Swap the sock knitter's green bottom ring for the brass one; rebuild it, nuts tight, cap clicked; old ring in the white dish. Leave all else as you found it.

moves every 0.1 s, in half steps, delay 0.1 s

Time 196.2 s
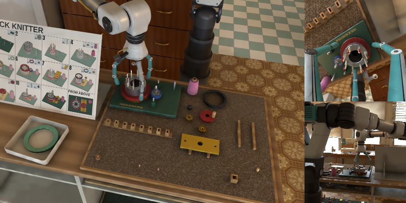C547 R490679441500600500467500594125t500431699i559535700m440534700e428599504

hold
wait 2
R503482501t500506500i496498500m504498500
R503464501t500511500i491495500m509495500
R503434501t500501500i500499500m501500500
R506412498t500506500i493496500m507496500
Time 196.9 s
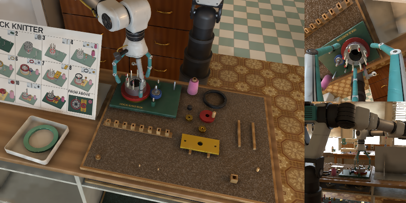C547 R490674441500600500467500594111t500439699i554531700m446531700e428597504

R522402484502506499500t500503500i499499500m502499500
R543408465502510499500t500505500i497498500m504498500
R564444443500516500500t500504500i495498500m505497500
R582482428501520502500t500510500i488493500m512493500e556498407
R590514420501522502500t500501500i499499500m502499500
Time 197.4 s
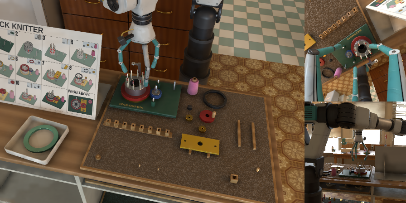C547 R499659432500600500475500597093t500447699i546527700m454526700e434593491

R591526418500524500500t500496500i504502500m496502500
R591532418498524501500t500494500
R590536420498524501500
R591536418498524501500
R591536418498524501500
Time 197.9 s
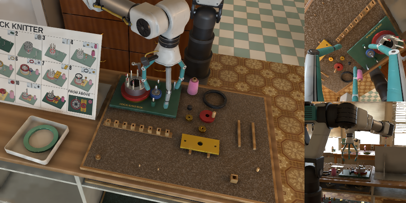C547 R519666413500600501493499600101t500443699i549528700m451528700e453597471

R591534418497522499500
R592534420497522499500
R590534420497522499500
R586534422496522501500
R577534431496520501500
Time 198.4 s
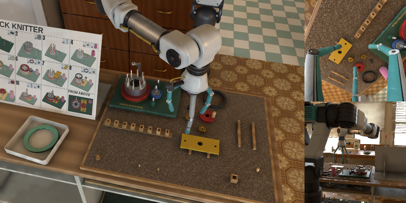C547 R538674395500600501510499599101t500443699i549528700m451528700e476601457

R565536444496518501500
R542536463
R523532481497506499500
R509522495
hold
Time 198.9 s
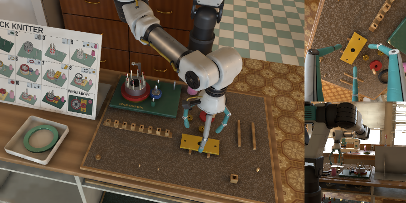C547 R547682387500600500519499598101t500443699i549528700m451528700e488603453

hold
R501498502
hold
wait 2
R500512500
R500524500
